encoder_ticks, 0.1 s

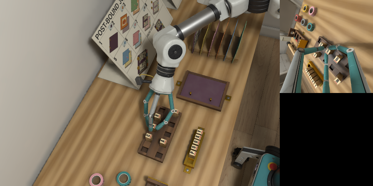R joints 93 20 -98 76 -63 53 -51, 594 186 56, -5 61 -79, 8 -78 -62, 21, tips 0 -15 199, 15 8 200, -16 8 200. Torso joints 255. Camera 374 518 966, 31 -41 -86, -87 -48 -8
3111,2270,938,2907,1336,2650,1468,21,0,-15,199,15,8,200,-16,8,200,255

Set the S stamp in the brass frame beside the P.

3110,2270,937,2907,1335,2649,1467,4,0,-13,198,9,5,198,-11,6,198,255
